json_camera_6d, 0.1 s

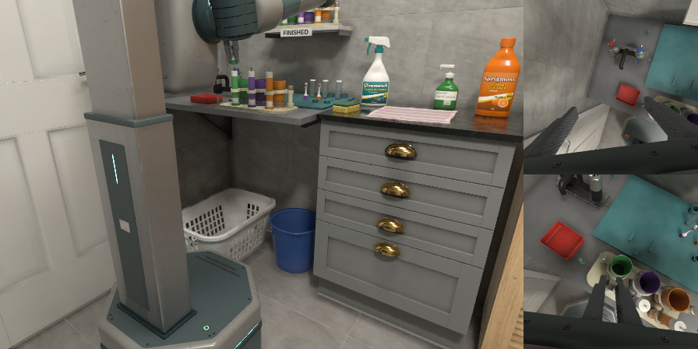R -111 -454 1320, 10 72 69, 97 7 -22, 17. L -231 -771 1395, -20 81 56, 96 28 -7, 128. Base. Camera 1093, -1 -94 -35
{"right": {"position": [-0.111, -0.454, 1.320], "rotation": [0.205, -0.694, 0.690, 0.973, 0.071, -0.218], "gripper": 0.017}, "left": {"position": [-0.231, -0.771, 1.395], "rotation": [0.211, -0.518, 0.829, 0.957, 0.284, -0.067], "gripper": 0.128}, "base": [0.000, 0.000, 0.000]}

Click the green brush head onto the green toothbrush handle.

{"right": {"position": [-0.109, -0.454, 1.319], "rotation": [0.206, -0.694, 0.690, 0.973, 0.072, -0.218], "gripper": 0.000}, "left": {"position": [-0.231, -0.771, 1.395], "rotation": [0.211, -0.518, 0.829, 0.957, 0.283, -0.067], "gripper": 0.128}, "base": [0.000, 0.000, 0.000]}
